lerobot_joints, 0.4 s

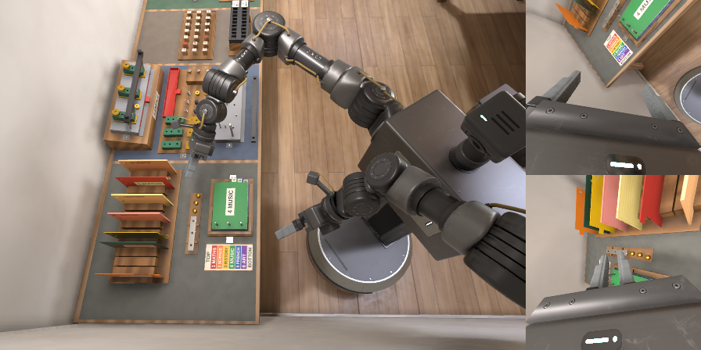R joints 104 78 -104 108 -37 -1 -36, 596 -438 180, 71 34 -61, -14 -78 -61, 17. L joints 147 -12 -106 117 -55 2 128, 431 -96 285, 59 -19 -78, -79 1 -61, 110. Torso joints 676. Base. Camera 575 22 1063, -18 -34 -92, -85 53 -3
{"right_j1.pos": 104.1, "right_j2.pos": 78.0, "right_j3.pos": -104.0, "right_j4.pos": 107.7, "right_j5.pos": -36.9, "right_j6.pos": -1.1, "right_j7.pos": -35.6, "right_grip.pos": 15, "left_j1.pos": 147.1, "left_j2.pos": -12.0, "left_j3.pos": -105.8, "left_j4.pos": 116.8, "left_j5.pos": -55.1, "left_j6.pos": 1.9, "left_j7.pos": 128.3, "left_grip.pos": 100, "t1.pos": 675.6, "forward.pos": 0.0, "left.pos": 0.0, "turn_left.pos": 0.0}

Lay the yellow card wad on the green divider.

{"right_j1.pos": 104.8, "right_j2.pos": 64.8, "right_j3.pos": -106.1, "right_j4.pos": 107.6, "right_j5.pos": -43.3, "right_j6.pos": -33.4, "right_j7.pos": -31.3, "right_grip.pos": 15, "left_j1.pos": 147.1, "left_j2.pos": -11.9, "left_j3.pos": -105.8, "left_j4.pos": 116.7, "left_j5.pos": -55.0, "left_j6.pos": 1.9, "left_j7.pos": 128.2, "left_grip.pos": 100, "t1.pos": 675.4, "forward.pos": 0.0, "left.pos": 0.0, "turn_left.pos": 0.0}
